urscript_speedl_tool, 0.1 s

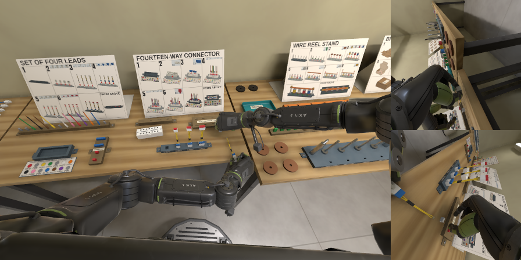R 123 563 446, -4 82 58, -100 0 -6, 11, tips 15 28 125, 15 66 126, 7 43 74, -10 41 66, -21 39 60. L 170 597 297, -12 54 83, -99 2 -15, 2, tips 16 -34 124, 16 -58 126, 7 -44 66, -10 -42 59, -21 -41 53. Base. Head 3 53. Camera 1420, 0 80 60, 100 0 0

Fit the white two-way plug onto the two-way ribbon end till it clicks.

speedl(in_tool([0.000, 0.000, 0.000, 0.00, 0.00, 0.00]), a=5) # right
rq_move(226) # right
set_thumb([0.000, 0.000, 0.000]) # right
set_index([0.000, 0.000, 0.000]) # right
set_middle([0.000, 0.000, 0.000]) # right
set_ring([0.000, 0.000, 0.000]) # right
set_little([0.000, 0.000, 0.000]) # right
speedl(in_tool([0.014, 0.035, -0.040, 0.19, -0.04, 0.13]), a=5) # left
rq_move(255) # left
set_thumb([0.000, 0.000, 0.000]) # left
set_index([0.000, 0.000, 0.000]) # left
set_middle([0.000, 0.000, 0.000]) # left
set_ring([0.000, 0.000, 0.000]) # left
set_little([0.000, 0.000, 0.000]) # left
set_base([0.000, 0.000, 0.00])
set_head([0.00, 0.00])
